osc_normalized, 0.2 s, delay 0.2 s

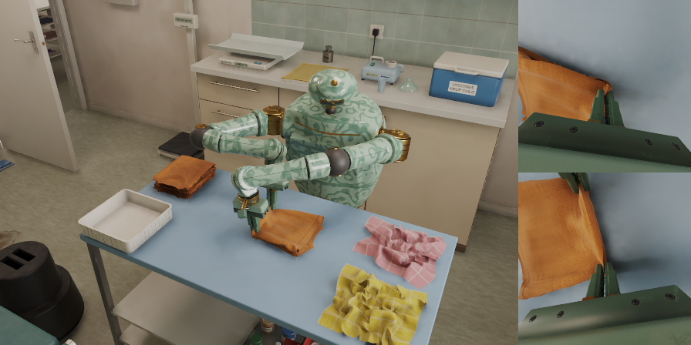R 423 -103 31, 26 9 -96, 1 -100 -9, 5. L 562 -95 32, -10 8 -99, 1 -100 -9, 5. Base. Camera 1617 509 1001, -75 -41 -52, -48 88 -2

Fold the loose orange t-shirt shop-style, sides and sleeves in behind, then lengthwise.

[-0.003, -0.002, -0.002, 0.002, 0.000, 0.003, 0.64, -0.002, 0.000, 0.002, 0.004, 0.001, 0.002, 0.64, 0.000, 0.000, 0.000]
